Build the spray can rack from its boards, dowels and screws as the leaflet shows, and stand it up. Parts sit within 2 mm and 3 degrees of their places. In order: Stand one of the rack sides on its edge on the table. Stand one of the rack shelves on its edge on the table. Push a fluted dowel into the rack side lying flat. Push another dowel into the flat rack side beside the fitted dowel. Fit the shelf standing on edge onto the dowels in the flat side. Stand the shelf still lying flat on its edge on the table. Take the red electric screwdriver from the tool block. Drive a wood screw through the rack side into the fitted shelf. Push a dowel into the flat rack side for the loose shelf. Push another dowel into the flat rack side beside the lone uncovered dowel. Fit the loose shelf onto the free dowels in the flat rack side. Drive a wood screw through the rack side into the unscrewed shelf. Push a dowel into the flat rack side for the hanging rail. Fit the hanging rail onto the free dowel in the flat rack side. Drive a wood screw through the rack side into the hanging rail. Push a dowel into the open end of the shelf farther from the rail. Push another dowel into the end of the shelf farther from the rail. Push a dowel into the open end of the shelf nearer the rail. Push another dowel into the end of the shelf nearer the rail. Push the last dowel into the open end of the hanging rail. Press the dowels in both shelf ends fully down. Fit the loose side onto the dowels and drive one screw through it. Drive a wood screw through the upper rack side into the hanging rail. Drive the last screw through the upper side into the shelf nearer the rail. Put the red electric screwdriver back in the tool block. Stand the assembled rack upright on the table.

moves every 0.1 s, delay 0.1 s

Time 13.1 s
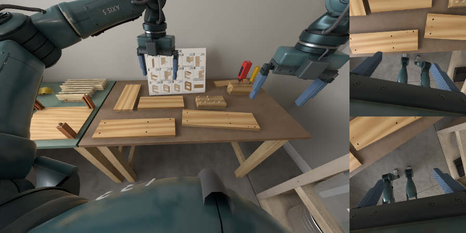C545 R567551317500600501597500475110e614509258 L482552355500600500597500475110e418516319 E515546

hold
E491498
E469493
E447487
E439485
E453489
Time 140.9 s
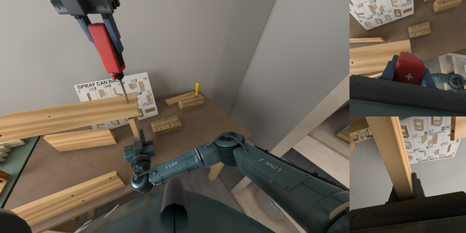C542 R453601337471499596404498471018e539578300 L454519335503596528600499491042e396491277 E500542

L499515502
hold
L499515502
hold
L499515502
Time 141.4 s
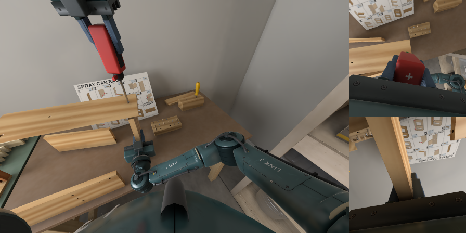C542 R453601337471499596404498471018e539578300 L454519335503596528600499491042e395491277 E500542

hold
hold
hold
hold
hold
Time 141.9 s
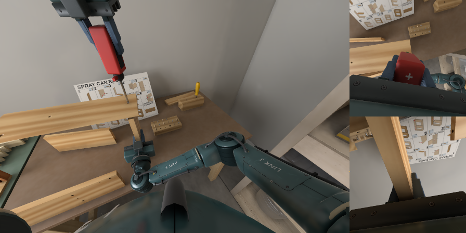C542 R453601337471499596404498471018e539578300 L454520335503596528600499492042e395492277 E500542

L499513502
hold
hold
hold
L499513503
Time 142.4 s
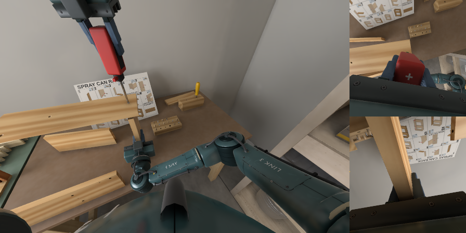C542 R453601337471499596404498471018e539578300 L454520335503596528600499492042e395492277 E500542

L499514504
L499514504
hold
L499514503
L499514503
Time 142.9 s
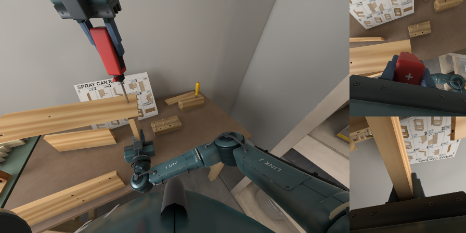C542 R453601337471499596404498471018e539578300 L454521335503596527600499492042e395492277 E500542

L499514503
hold
L499514503
L499514503
L499515503
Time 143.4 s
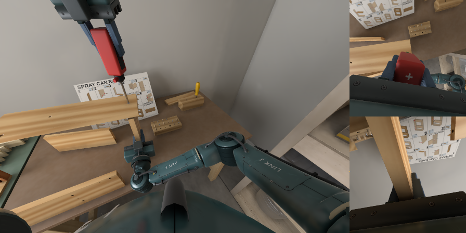C542 R453601337471499596404498471018e539578300 L454521335503596527600499492042e395492277 E500542

hold
hold
hold
L499515503
hold
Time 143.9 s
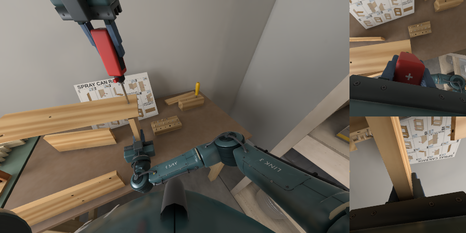C542 R453601337471499596404498471018e539578300 L454521335503596527600499492042e395492278 E500542

L499515503
hold
L499515503
hold
L499516503
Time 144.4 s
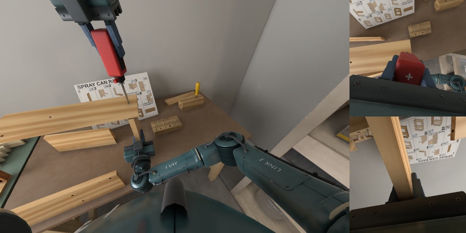C542 R453601337471499596404498471018e539578300 L454522335503596527600499492042e395492278 E500542

hold
hold
L499516503
hold
L499516503
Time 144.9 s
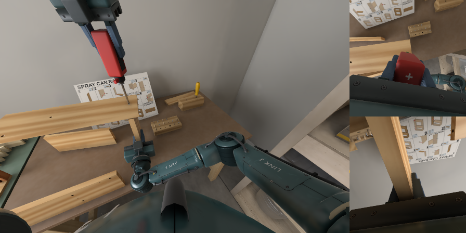C542 R453601337471499596404498471018e539578300 L454522335503596527600499492042e395492278 E500542

hold
L499517503
hold
hold
L499516504
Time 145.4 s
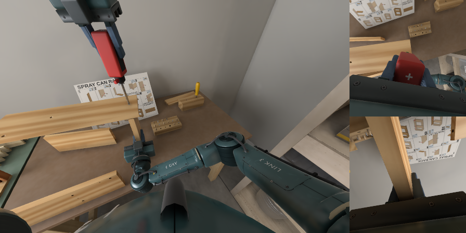C542 R453601337471499596404498471018e539578300 L454522335504596528600499492042e395492278 E500542

hold
hold
hold
hold
hold
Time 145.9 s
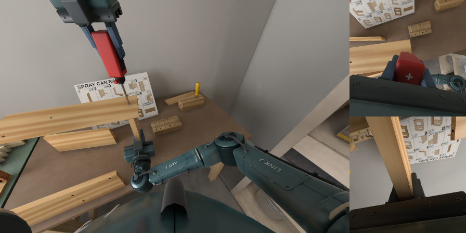C542 R453601337471499596404498471018e539578300 L454522335504596527600498493042e395493278 E500542

L499515503
hold
hold
hold
hold
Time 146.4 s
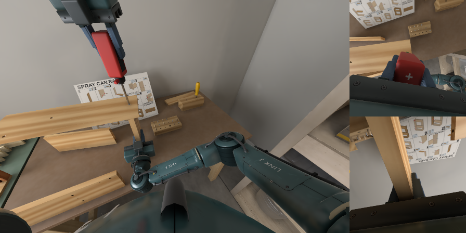C542 R453601337471499596404498471018e539578300 L454522335504596527600498493042e395493278 E500542

hold
hold
hold
hold
hold
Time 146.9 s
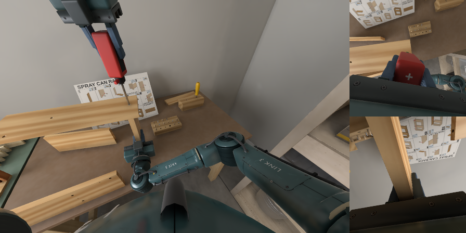C542 R453601337471499596404498471018e539578300 L454522335503596527600498493042e395493278 E500542

hold
hold
hold
hold
hold
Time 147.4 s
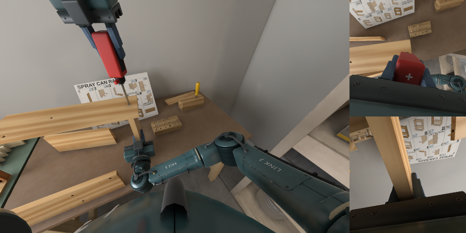C542 R453601337471499596404498471018e539578300 L454523335503596527600498493042e395493278 E500542

hold
hold
hold
hold
hold
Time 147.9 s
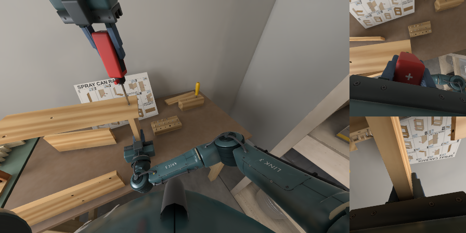C542 R453601337471499596404498471018e539578300 L454523335503596527600498493042e395493278 E500542

hold
hold
hold
hold
hold
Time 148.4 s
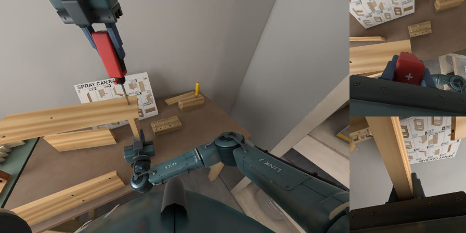C542 R453601337471499596404498471018e539578300 L454523335504596527600498493042e395493278 E500542

hold
hold
hold
hold
hold
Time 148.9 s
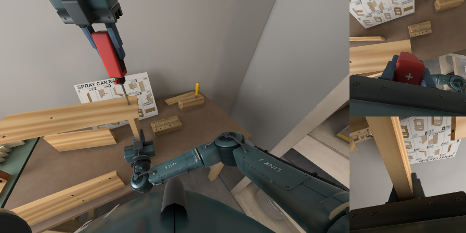C542 R453601337471499596404498471018e539578300 L454523335503596527600498493042e395493278 E500542

hold
hold
hold
hold
hold
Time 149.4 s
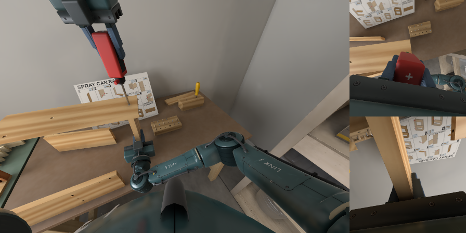C542 R453601337471499596404498471018e539578300 L454523335503596527600498493042e395493278 E500542

hold
hold
hold
hold
hold
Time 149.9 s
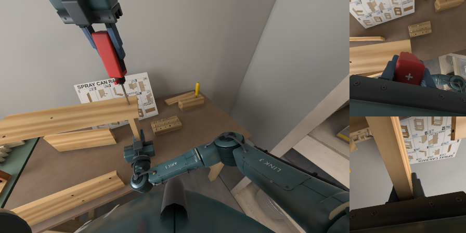C542 R453601337471499596404498471018e539578300 L454523335503596527600498493042e395493278 E500542

hold
hold
hold
hold
hold
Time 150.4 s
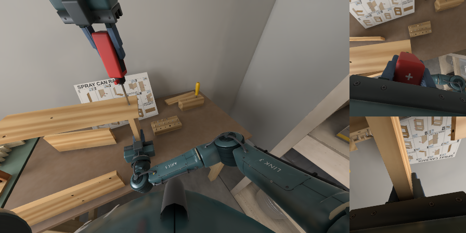C542 R453601337471499596404498471018e539578300 L454523335503596527600498493042e395493278 E500542

L499507501499502501500
L500500500500501500500
L500490499
L501480497500500500500
L501478488
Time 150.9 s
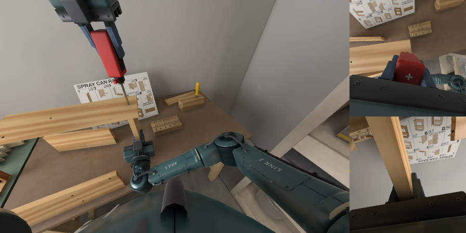C542 R454600336471499596404499471018e539577299 L454521335503596527600499492042e395492277 E500542

L501482478e496491486
L500490464e488494480
L500496454e484497477
L500499450e483500478
L500499452e485500479
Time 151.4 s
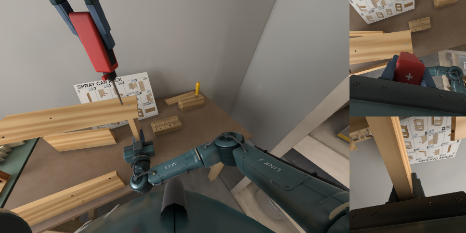C542 R453601336471499596404499471018e539577299 L455514321503596528600499492042e392489270 E500542

L500500457e487500481
L501500462500500499500e490500483
L500500470e492500487
L500500477e495499490
L500500485
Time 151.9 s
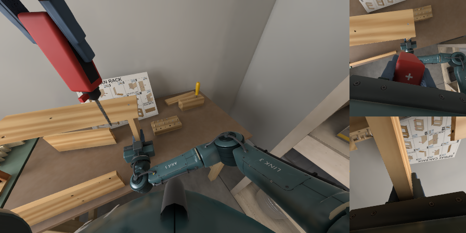C542 R453601336471499596404499471018e539578299 L455514298504596528600498492042e386489260 E500542

L501499491
L500499496
hold
hold
hold
